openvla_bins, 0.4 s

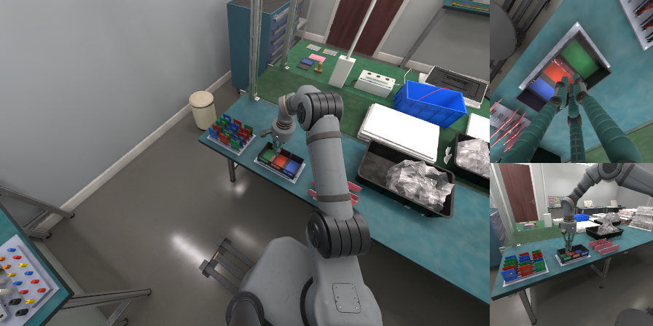R 161 -57 925, -1 53 85, -83 -48 29, 12. Base. Camera 1584, 0 -54 -84

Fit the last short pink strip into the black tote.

168 142 108 128 158 175 34 128 128 128
